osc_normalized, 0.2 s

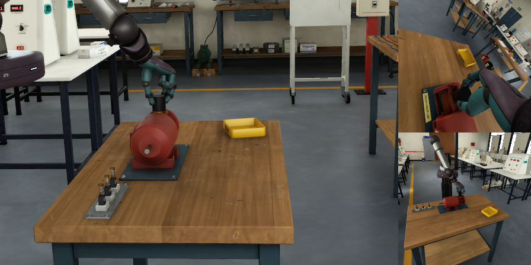R 500 190 162, 0 0 -100, 43 90 0, 29, tips 14 24 124, 24 67 125, 6 68 124, -10 43 56, -22 42 51. Base. Camera 1358 -1441 531, -40 88 -25, 91 40 -3

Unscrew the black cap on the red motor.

[0.000, -0.004, 0.000, 0.000, 0.000, 0.641, 0.71, -0.003, -0.013, 0.013, -0.002, 0.008, 0.007, -0.004, 0.006, 0.000, 0.000, 0.000, 0.000, 0.000, 0.000, 0.000, 0.000, 0.000, 0.000]
